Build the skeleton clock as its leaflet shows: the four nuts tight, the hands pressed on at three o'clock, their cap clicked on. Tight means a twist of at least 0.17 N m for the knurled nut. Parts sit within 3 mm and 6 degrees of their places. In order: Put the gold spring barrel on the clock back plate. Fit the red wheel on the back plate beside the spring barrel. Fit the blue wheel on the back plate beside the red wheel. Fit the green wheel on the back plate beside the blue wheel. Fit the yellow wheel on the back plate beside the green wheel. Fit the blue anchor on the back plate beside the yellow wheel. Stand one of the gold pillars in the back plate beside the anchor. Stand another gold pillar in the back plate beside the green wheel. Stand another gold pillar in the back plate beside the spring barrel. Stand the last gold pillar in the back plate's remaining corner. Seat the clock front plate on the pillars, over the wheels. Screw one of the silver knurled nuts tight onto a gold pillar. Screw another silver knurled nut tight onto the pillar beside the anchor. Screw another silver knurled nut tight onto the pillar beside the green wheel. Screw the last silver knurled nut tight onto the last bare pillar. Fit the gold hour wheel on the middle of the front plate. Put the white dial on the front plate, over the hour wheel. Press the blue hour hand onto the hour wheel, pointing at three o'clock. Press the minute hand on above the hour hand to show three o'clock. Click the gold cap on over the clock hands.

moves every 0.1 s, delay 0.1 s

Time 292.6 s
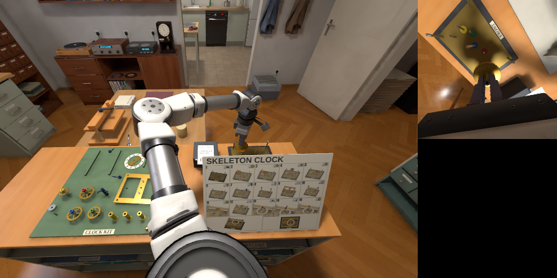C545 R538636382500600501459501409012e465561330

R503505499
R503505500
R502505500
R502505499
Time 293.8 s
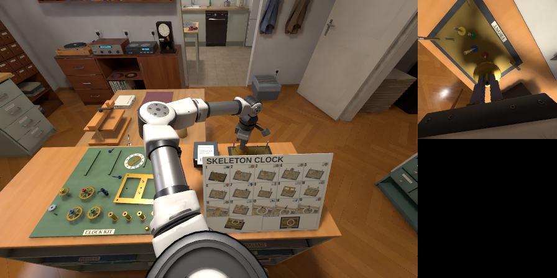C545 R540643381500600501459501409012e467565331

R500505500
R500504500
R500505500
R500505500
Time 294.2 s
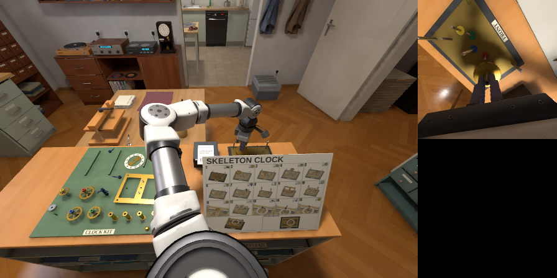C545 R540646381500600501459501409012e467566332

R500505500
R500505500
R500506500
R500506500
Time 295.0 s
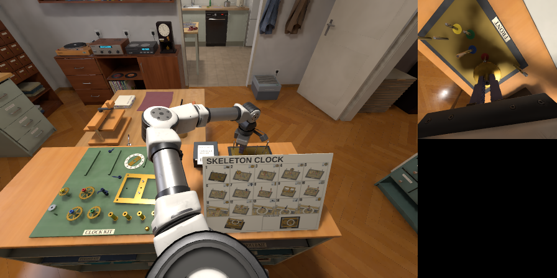C545 R540651381500600501459501409012e468569332

R500505500
R500505500
hold
hold
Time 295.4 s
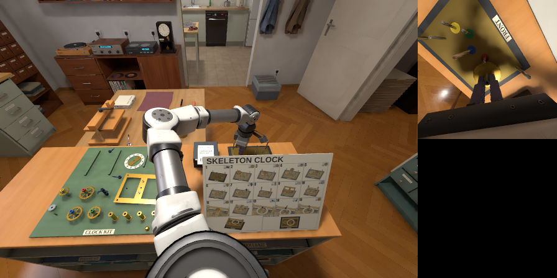C545 R540653381500600501459501409012e468570332

R500500500
hold
R500501500500500500510
hold
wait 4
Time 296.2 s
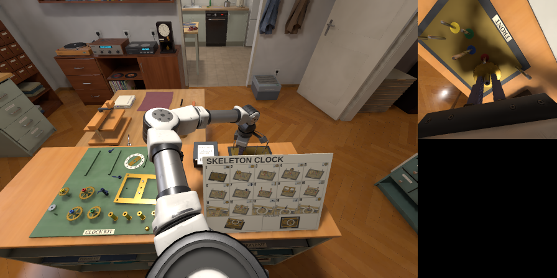C545 R540653381500600501459501409022e468570332

hold
hold
R500486499500500500503
R498471499
R489458497
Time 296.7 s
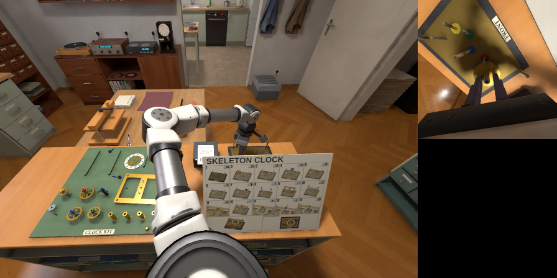C545 R540648381500600501459501409025e467567332

R478457493500499501500
R464466489
R452480485500499500500
R445492484
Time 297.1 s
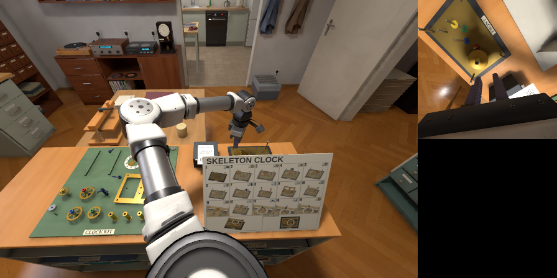C545 R529635378499600501460501408025e459560327

R444498483499499500500
R444501483499499500500
R444502482
R444502483500499500500
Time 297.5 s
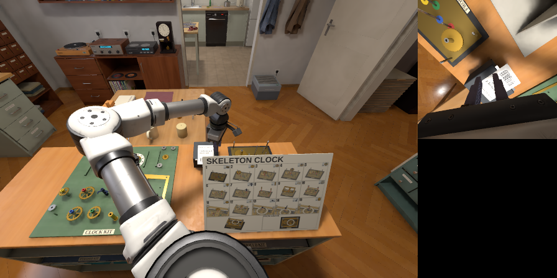C545 R503634369500600501461501408025e437556310

R444502483
R444503483499499500500
R444503483499499500500
R444502483
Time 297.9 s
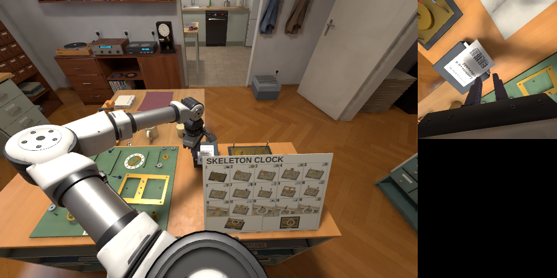C545 R483635363500600501463501407025e427556298

R444502483500499500500
R444502483e483496460
R445502483500498501500e486497462
R444502483e488499463
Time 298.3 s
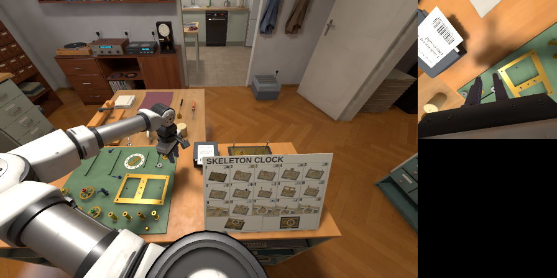C545 R457636355500600501464501407025e417555276

R444503483500499500500
R444502483
R444502483500499500500
R444502483
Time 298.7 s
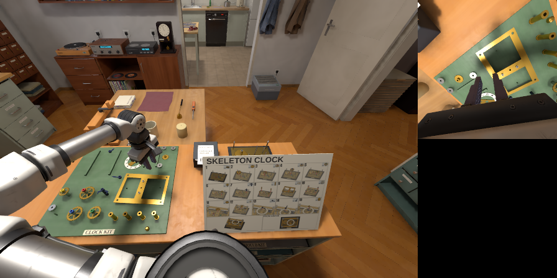C545 R436637348500600501465501406025e414557265

R444503483
R444502483499499500500
R444502483499498500500
R444503483
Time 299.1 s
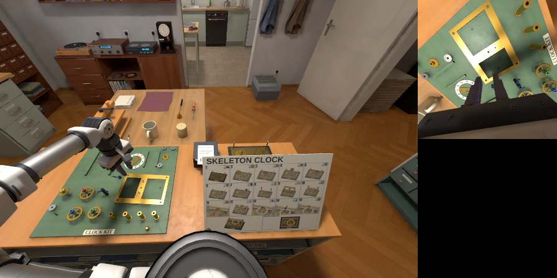C545 R410637340500600500467500406025e411559252

R444503483
R443502483501499501500
R444502483
R449503484500499500500
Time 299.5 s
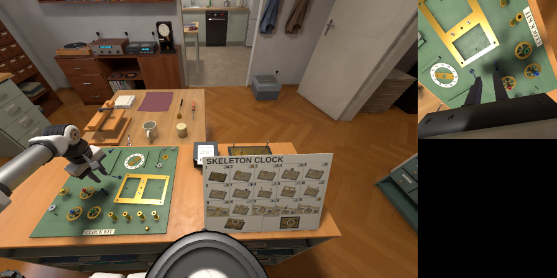C545 R387638333500600500468500405025e411563247

R455505487
R468509491500499501500
R481512494500499501500
R491509497
